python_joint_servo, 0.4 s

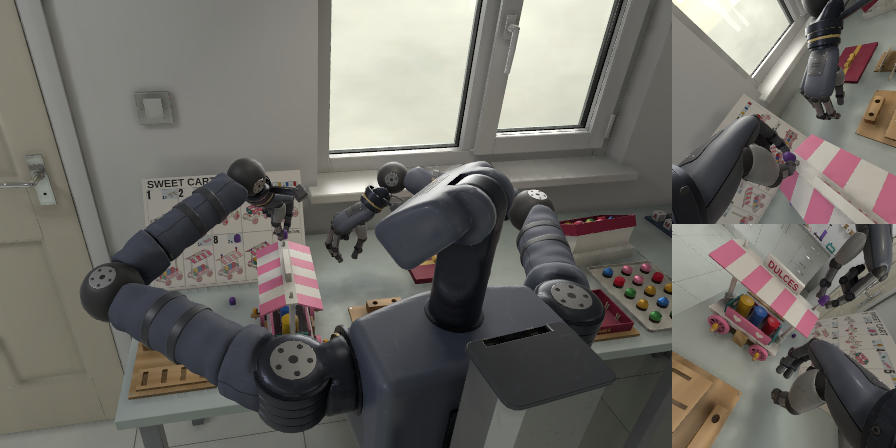R joints 93 31 -87 88 111 -62 -31, 541 -20 162, 0 1 -100, 9 100 1, 22, tips 15 28 125, 23 66 125, 6 65 125, -10 40 66, -22 39 59. L joints 98 49 -77 107 86 -69 23, 547 135 253, 4 -4 -100, -79 61 -5, 4, tips 16 -34 124, 16 -60 125, 7 -45 63, -10 -43 56, -22 -42 51. Torso joints 576. Base. Camera -391 323 868, 81 -27 -53, -30 -95 2
right.servo_j([1.615, 0.537, -1.512, 1.538, 1.929, -1.079, -0.543])
right.gripper.move(0.022)
right.move_thumb(0.015, 0.028, 0.125)
right.move_index(0.023, 0.066, 0.125)
right.move_middle(0.006, 0.065, 0.125)
right.move_ring(-0.010, 0.040, 0.066)
right.move_little(-0.022, 0.039, 0.059)
left.servo_j([1.702, 0.862, -1.342, 1.863, 1.494, -1.205, 0.398])
left.gripper.move(0.004)
left.move_thumb(0.016, -0.034, 0.124)
left.move_index(0.016, -0.060, 0.125)
left.move_middle(0.007, -0.045, 0.063)
left.move_ring(-0.010, -0.043, 0.056)
left.move_little(-0.022, -0.042, 0.051)
torso.move(0.576)
base.move(0.000, 0.000, 0.000)

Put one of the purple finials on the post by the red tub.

right.move_thumb(0.015, 0.028, 0.124)
right.move_little(-0.021, 0.040, 0.059)
left.servo_j([1.708, 0.869, -1.371, 1.877, 1.479, -1.189, 0.404])
left.gripper.move(0.000)
left.move_thumb(0.018, -0.045, 0.121)
left.move_index(0.018, -0.050, 0.122)
left.move_middle(0.007, -0.044, 0.064)
left.move_ring(-0.011, -0.043, 0.056)
